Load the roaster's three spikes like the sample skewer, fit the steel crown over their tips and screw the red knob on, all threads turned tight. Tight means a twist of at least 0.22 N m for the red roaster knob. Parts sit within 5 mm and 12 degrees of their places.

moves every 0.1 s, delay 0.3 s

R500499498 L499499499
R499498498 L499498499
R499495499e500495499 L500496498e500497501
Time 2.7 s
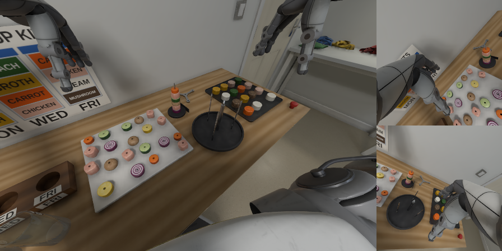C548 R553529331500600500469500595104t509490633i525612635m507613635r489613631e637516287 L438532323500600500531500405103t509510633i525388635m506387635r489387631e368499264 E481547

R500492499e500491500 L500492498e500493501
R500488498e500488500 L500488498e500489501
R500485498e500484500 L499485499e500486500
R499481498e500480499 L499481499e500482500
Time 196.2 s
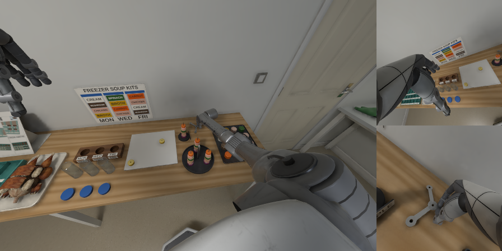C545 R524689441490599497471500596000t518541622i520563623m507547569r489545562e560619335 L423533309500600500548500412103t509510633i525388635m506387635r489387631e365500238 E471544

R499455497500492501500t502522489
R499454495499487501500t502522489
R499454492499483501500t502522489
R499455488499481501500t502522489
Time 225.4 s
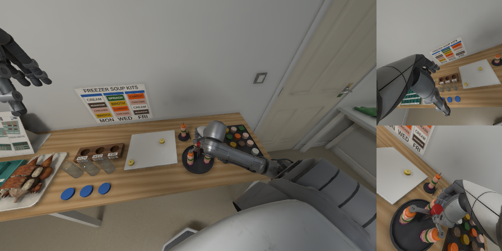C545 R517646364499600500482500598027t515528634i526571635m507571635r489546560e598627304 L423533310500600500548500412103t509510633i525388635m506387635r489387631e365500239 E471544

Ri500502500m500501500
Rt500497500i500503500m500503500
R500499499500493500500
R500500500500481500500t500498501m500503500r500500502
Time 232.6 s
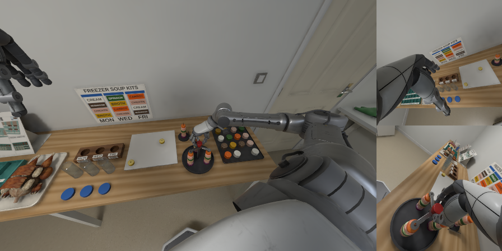C545 R518647364501600500400501502026t515530634i526573635m507572635r489544564e618580326 L423533309500600500548500412103t509510633i525388635m506387635r489387631e365500239 E471544

R499499499501555500500t500509498i499497499m500496499
R499499499501555500500t500507498i499498499m500497499r500502499
R499499499501550499500t500504499i500499499m500498499r500501500
R499499499501541499500t500501500i500499500m500499500r500499501
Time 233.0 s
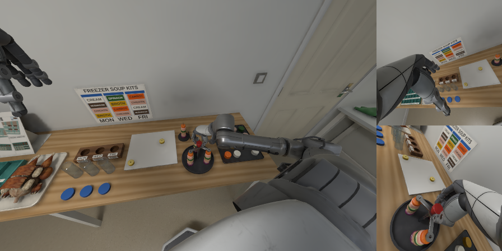C545 R517647364500600499431501572027t515529634i526572635m507572635r489545561e616603312 L423533310500600500548500412103t509510633i525388635m506387635r489387631e364500239 E471544

R499499499501528499500t500501500i500500501m500501500
R500499499500513499500t500501500i500501501
R500499499500504499500t500500499i500502500m500501500
Rm500501500
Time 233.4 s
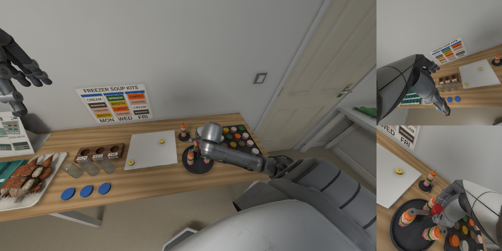C545 R518647364499600500496500600029t515528634i526573635m507572635r489546561e598625308 L423533310500600500548500412103t509510633i525388635m506387635r489387631e365500239 E471544

Rt499497500i500504500m500504500
Rt499496500i500503500
hold
R500499499500493500500t500499500r500499504
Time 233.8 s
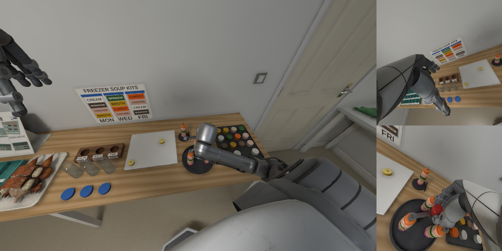C545 R517647364500600500508500600031t515527634i526574635m507573635r489545561e593628308 L423533309500600500548500412103t509510633i525388635m506387635r489387631e365500239 E471544

R501500499500480500500r500499506
R501500498500466500500t500501500r500499506
R501499498500455500500r500499506e550456506
R501499499500448501500
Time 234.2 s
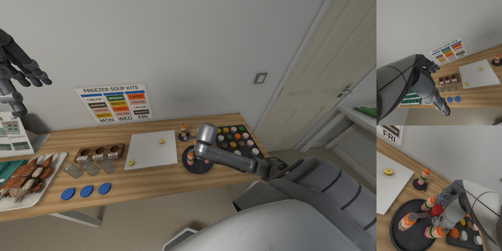C545 R517647364500600500504500600038t514523634i526577635m507577635r489545562e594628308 L423533309500600500548500412103t509510633i525388635m506387635r489387631e365500239 E471544

R501499499499446501500r500500503
R500498499499446501500
R499497499499446502500
R500498499499447502500
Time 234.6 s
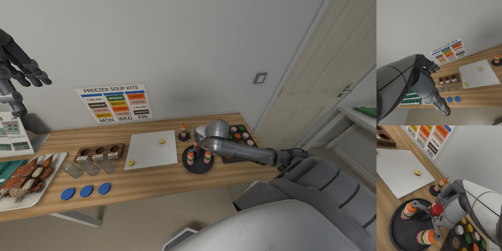C545 R517647364501600500445501584037t514524634i526577635m507577635r489543570e612610311 L423533309500600500548500412103t509510633i525388635m506387635r489387631e365500239 E471544

R501498501500449501500e489455534
R501497501500449501500
R500496498499448501500
R499496497498446501500
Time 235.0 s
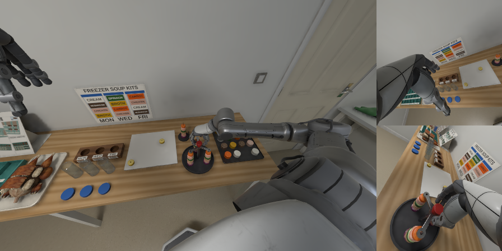C545 R517648363501600500402501519037t514524634i526577635m507577635r489543571e620582324 L423533310500600500548500412103t509510633i525388635m506387635r489387631e365500239 E471544

R498497498498446500500
R498498498499449500500t501503500i500497500m500496500
R498498498500458499500t501505500i500495500m500495500
R499498498500471499500i500495500m500495500
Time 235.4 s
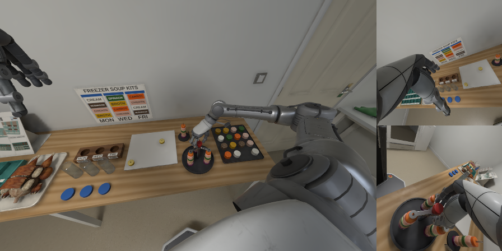C545 R518647364500600501416500446037t514524634i526577635m507577635r489543571e610577336 L423533309500600500548500412103t509510633i525388635m506387635r489387631e365500238 E471544

R500498498500485499500t500501500i500499500m500499500
R501499498500502499500t500507498i499496499m500496498r500500498
R501499499500518499500t501514496i499494498m500494497r500500497
R501499499500532500500t501515496i499493498r500500497
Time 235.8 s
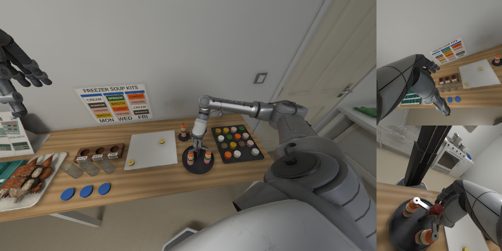C545 R517647363499600501462500407030t515528634i526574636m507573636r489543571e597581344 L423533309500600500548500412103t509510633i525388635m506387635r489387631e365500238 E471544

R500499498500544500500t501516496i499493498m499492497r500500497
R501499498500552500500t501516495i499492498r500500497
R501499498500554501500t501518495i499490498m499490497r500500497
R501499499501554501500t501518495r500501497
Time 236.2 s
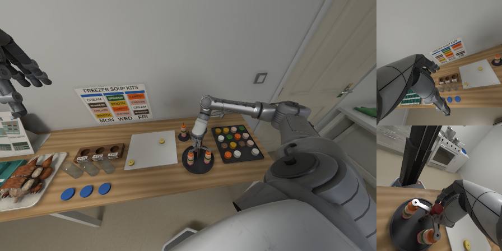C545 R517647363500600500443501418027t515530633i526572635m507572635r489543568e601581341 L423533309500600500548500412103t509510633i525388635m506387635r489387631e365500238 E471544

R500499498501552501500t501517495r500501497e525507472
R499499497501551501500t500515496i498490497m500491497r500501497e518534466
R499499498501552501500t500513497i498492498m500493498r500501497
R499499498501554501500t500512497i499493498m500494498e495567463
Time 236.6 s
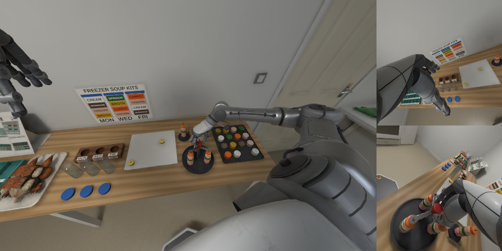C545 R518647364501600500402501481026t515531633i526573635m506572635r489544565e616576330 L423533309500600500548500412103t509510633i525388635m506387635r489387631e365500238 E471544

R499499498501555501500t500512497i499494498m500495498r500501498
R499499499501555501500t500511498i499495499m500495499r500501499
R499499499501555500500t500511498
R499499499501551499500t500507498i499497499m500497499
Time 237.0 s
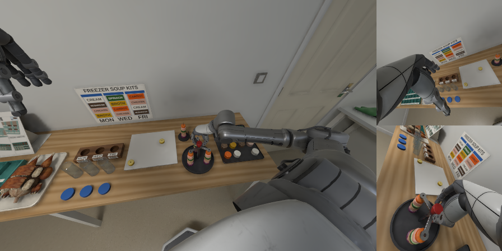C545 R517647363501600499416501554026t515529634i526572635m506571635r489545561e619595316 L423533309500600500548500412103t509510633i525388635m506387635r489387631e365500238 E471544

R499499499501543499500t500501500i500499500m500500499
R499499499501531499500t500500499i500501500m500501500r500499500
R500498499501516499500m500501500
Rt500500499i500502500m500501500
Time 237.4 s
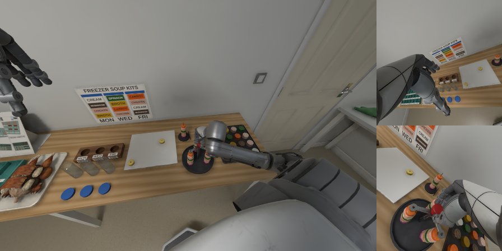C545 R517647364499600499479500598027t515529634i526572635m506571635r489546560e603621308 L423533310500600500548500412103t509510633i525388635m506387635r489387631e365500239 E471544

R500499498m500502500
Rt500498500i500503500m500503500
R500499499500495500500m500503500
R500500500500483500500r500500502e521485504
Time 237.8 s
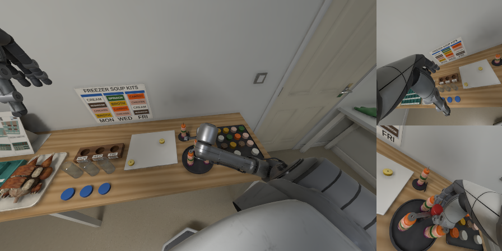C545 R517647364500600500507500600030t515527634i526573635m506573635r489545560e593628308 L423533309500600500548500412103t509510633i525388635m506387635r489387631e365500239 E471544

R501500500500469500500i500501500m500502500r500499506
R501499499500457500500i500501500r500499507
R501499498500450500500r500499506
R501499498499447501500r500499504
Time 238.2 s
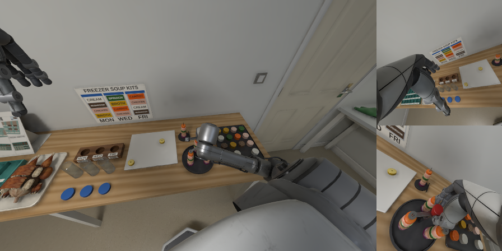C545 R517647364500600500496500600035t514525634i526576635m506576635r489545560e597626308 L423533309500600500548500412103t509510633i525388635m506387635r489387631e365500239 E471544

R501499498499446501500r500499503
R500498499499445501500r500500503
R500498500499447501500
R501497501499449502500
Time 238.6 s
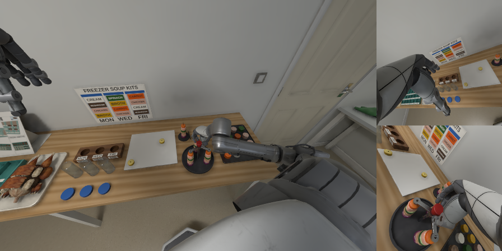C545 R517647363502600500433501574036t514525634i526577635m506577635r489544568e615605312 L423533309500600500548500412103t509510633i525388635m506387635r489387631e365500239 E471544

R501497500499449502500e481473531
R499496499499448501500
R498496497499446501500
R498497498499446500500
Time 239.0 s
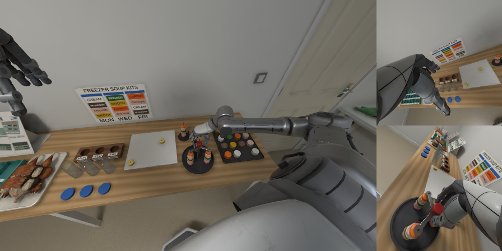C545 R517648363502600500400502505036t514525634i526577635m506577635r489544571e619578326 L423533310500600500548500412103t509510633i525388635m506387635r489387631e365500238 E471544

R498498498499448500500t500501501i500498500m501498500
R499498498499456500500t500503501i500495500m501495500
R499498498499468499500t501504500
R500498498500483499500t500501500i500499500m500499500
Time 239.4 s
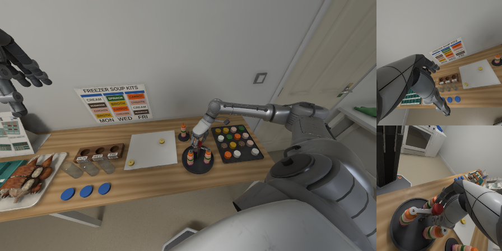C545 R517647364500600501425501433036t514525634i526577635m506577635r489544571e606579338 L423533309500600500548500412103t509510633i525388635m506387635r489387631e365500238 E471544

R500499498500498499500t501508498i499496499m499497499r500500499
R501499498500515499500t501516496i499493498m499494497r500500497
R500499499500529500500t502522493i499490497m499491496
R500499498500542500500t501520494m500492497r500500497
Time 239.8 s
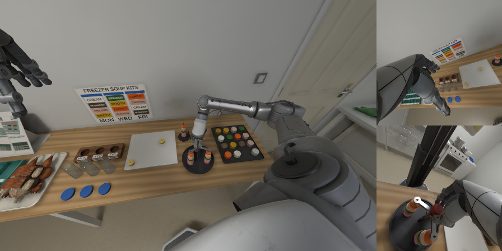C545 R518647363499600500465500406030t515527634i526573636m507573635r489544571e597582344 L423533309500600500548500412103t509510633i525388635m506387635r489387631e365500238 E471544

R501499498500550500500t501520494i498490497m500492497r500500497
R501499498501553501500t501519495m500492498r500500497
R501499498501554501500t501519495r500500497
R500499498500553501500t501518495r500501497
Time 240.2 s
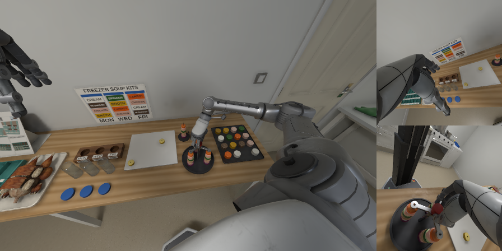C545 R517647363501600500432500427026t515530633i526572635m506572634r489544568e604580339 L423533309500600500548500412103t509510633i525388635m506387635r489387631e365500238 E471544

R499499498500551501500t500516496i499490498r500501497e520527468
R498499498501552501500t500515496i499491498m500493498r500501497
R499499498501554501500t500514496i499493498m500495498e499567462
R499499498501554501500t500513497i499494499m500496499r500501498
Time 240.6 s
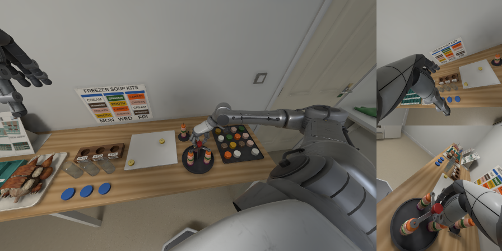C545 R518647364501600500400501496026t515531634i526573635m506572635r489544564e618576328 L423533309500600500548500412103t509510633i525388635m506387635r489387631e365500239 E471544

R499499499501554500500t500511497i499495499
R499499499501554499500t500510497m500496499r500502499
R499499499501553499500t500507498i499496499m500497499r500501500
R499499499501545499500t500502500i500499500m500499500r500499500
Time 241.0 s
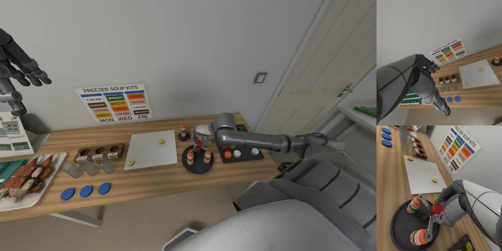C545 R517647363500600499426501567026t515530634i526572635m506572635r489545561e618600313 L423533309500600500548500412103t509510633i525388635m506387635r489387631e364500239 E471544

R499499499501534499500t500501500i500501500m500501500
R500499499501519499500t500501500
R500499498t500501500i500502500m500502500
R500499499t500500499i500502500
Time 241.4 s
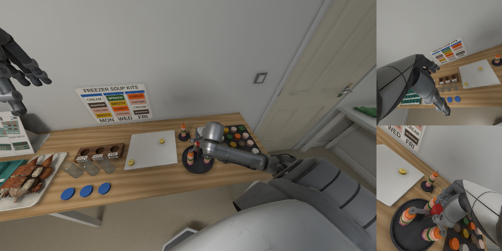C545 R518647364499600499490500600027t515528634i526572635m506572635r489546560e600624309 L423533310500600500548500412103t509510633i525388635m506387635r489387631e365500239 E471544

Rt500498500i500504500m500504500
Rt500497500i500503500m500503500
Rt500498500m500502500
R500499499500492500500r500500502
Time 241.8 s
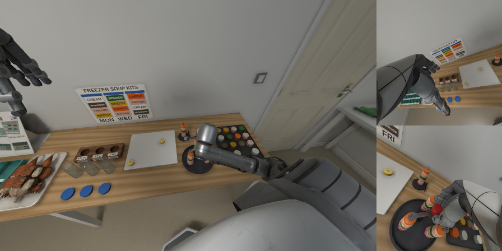C545 R517647364500600500507500600031t515527634i526574635m506574635r489545560e593628309 L423533309500600500548500412103t509510633i525388635m506387635r489387631e365500239 E471544

R500500499500479500500r500499506
R501500498500465500500m500501500r500498507
R502499498500454500500r500499506e550453506
R501499499500448501500r500500505
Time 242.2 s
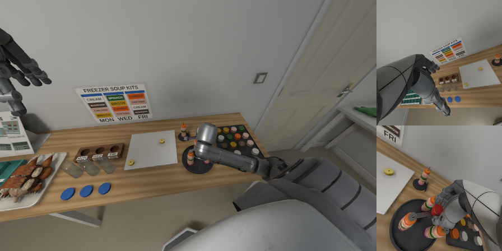C545 R517647364500600500503500600036t514525634i526577635m507576635r489545561e595627309 L423533309500600500548500412103t509510633i525388635m506387635r489387631e365500239 E471544

R501498499499447501500
R500498499499446501500r500500503
R499498499499446501500
R500498500500448502500
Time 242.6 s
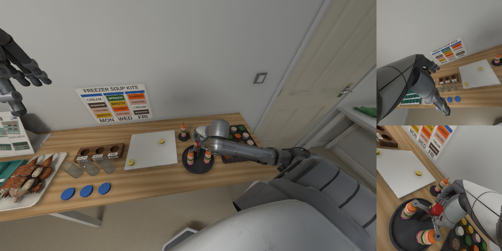C545 R517647364501600500444501583036t514525634i526577635m507577635r489544569e613609311 L423533309500600500548500412103t509510633i525388635m506387635r489387631e365500239 E471544

R501497500500449502500e488457533
R501497500499449501500
R500497498499448500500
R499496498499447500500
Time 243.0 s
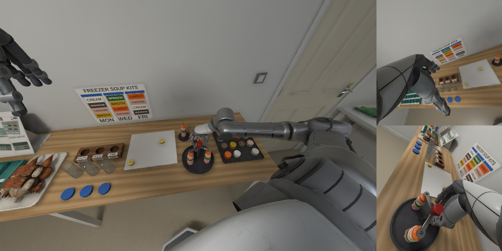C545 R517648363501600501402501518037t514525634i526577635m507577635r489544571e620581324 L423533310500600500548500412103t509510633i525388635m506387635r489387631e365500239 E471544

R498497498498446500500
R498498498498451500500t500503500i500496500m500497500
R498498498499459500500t501504500i500495500m500495500
R499498498500472499500t501504500i500495500
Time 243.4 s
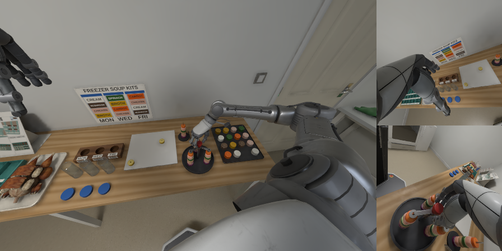C545 R518647364500600502416501445037t514525634i526577635m507577635r489544571e609577336 L423533309500600500548500412103t509510633i525388635m506387635r489387631e365500238 E471544

R500498498500487499500t500501500i499500500m500499500
R501498498500504499500t501509498i499495499m500497499r500500499
R501499498500519499500t502520494i498490497m500492497r500500497
R501499498500533500500t502525492i499487496m500489496
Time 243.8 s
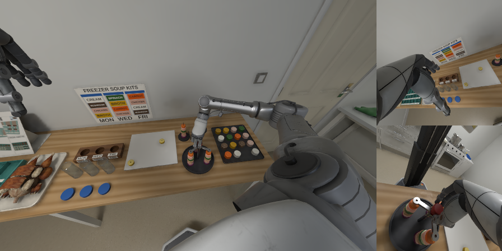C545 R517647363499600500461500408030t515528634i526574636m507573635r489544571e597581344 L423533309500600500548500412103t509510633i525388635m506387635r489387631e365500238 E471544

R500499498500545500500t502521493m500491496r500500497
R500499498500551500500t501521494m500490497r500500497
R501499499501553501500t501520494i498489497m499491497r500500497
R501500499501553501500t501519495i498490498r500500497
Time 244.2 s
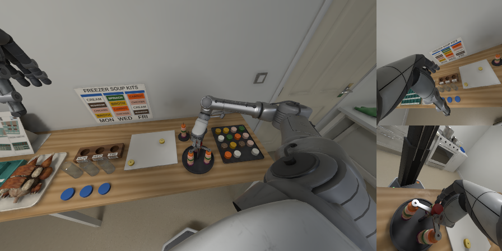C545 R517647363500600500441500419026t515530633i526572635m507572635r489544569e602580341 L423533309500600500548500412103t509510633i525388635m506387635r489387631e365500238 E471544

R500500498500551501500t501516496i498490498m499492498r500501497e524509472
R499499498500551501500t501514497i498491498m500493498r500501497e518535466
R499500498501552501500t500512497i499493498m500495498r500501497
R499500498502553501500t500511497i499494498m500496498r500501497
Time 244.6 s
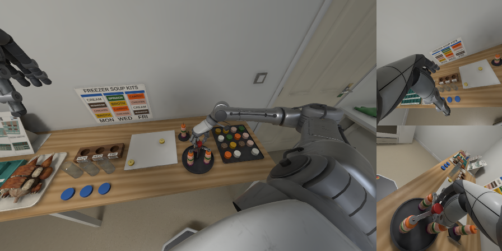C545 R517647364501600500401501483026t515530633i526572635m506572635r489544566e616576330 L423533309500600500548500412103t509510633i525388635m506387635r489387631e365500239 E471544

R499499498502554500500t500510498i499495499m500497499
R499499499501555500500t500509498r500501499
R499499499501554500500t500510498r500501499
R499499499501550500500t500506499i499497499m500498499
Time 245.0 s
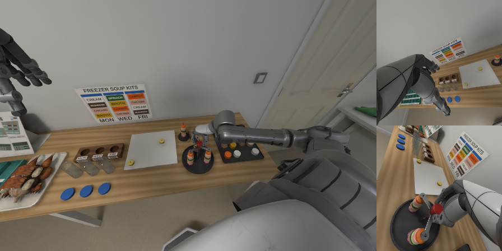C545 R517647363500600499417501555026t515529634i526571635m506571635r489545562e620594316 L423533309500600500548500412103t509510633i525388635m506387635r489387631e365500238 E471544

R499499499501541499500t500501500i500500499m500500499r500499500
R500499499501529499500t500500499i500501500m500501500r500499501
R500499499500514499500t500500499
Ri500502500m500501500
